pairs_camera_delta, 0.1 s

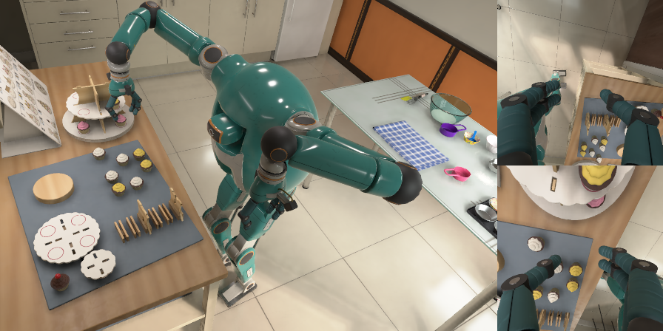R -448 -189 1325, -14 72 68, 66 -44 60, 56, tips 0 -37 145, 12 35 146, -12 35 146. L 28 127 885, -13 72 68, -80 33 -51, 60, tips 0 39 145, 12 -38 146, -12 -37 146. Base. Camera 981, 13 -72 -69

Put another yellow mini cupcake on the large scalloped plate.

R: position x=+28 y=+42 z=-18 rotation rx=-1.2 ry=+6.4 rz=+6.2 grip=+1 thumb thumb_x=+0 thumb_y=+0 thumb_z=+0 index index_x=+0 index_y=+0 index_z=+0 middle middle_x=+0 middle_y=+0 middle_z=+0 | L: position x=+0 y=+0 z=+0 rotation rx=+0.0 ry=+0.0 rz=+0.0 grip=+1 thumb thumb_x=+0 thumb_y=+0 thumb_z=+0 index index_x=+0 index_y=-1 index_z=+0 middle middle_x=+0 middle_y=+0 middle_z=+0 | base forward=+0 left=+0 turn_left=+0.0
